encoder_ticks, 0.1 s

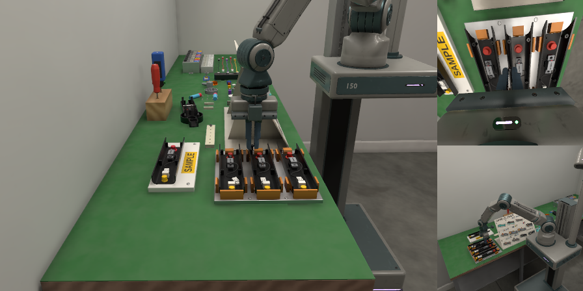R joints 33 54 -20 93 27 37 113, 442 -402 78, 1 0 -100, 0 100 0, 8. Torso joints 611. Base. Camera 1287 -482 446, -91 -1 -40, 0 100 -1
2418,2659,1820,3111,2358,2474,3334,8,611,0,0,2048

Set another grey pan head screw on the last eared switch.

2349,2633,1820,3173,2372,2442,3374,0,611,0,0,2048
